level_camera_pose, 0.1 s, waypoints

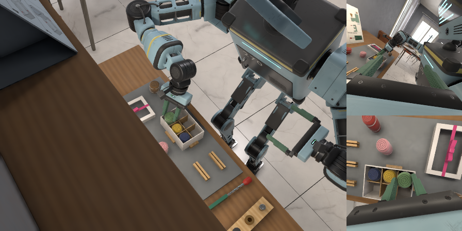R 23 1148 730, -19 94 -29, -83 0 56, 39. L 365 922 564, -70 7 71, 65 -34 68, 110. Camera 1232, 3 84 54, 100 -3 0
R506787433481594471417500556039 L591731391430507571565466568110

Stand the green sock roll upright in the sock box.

R506788433481594472417500556047
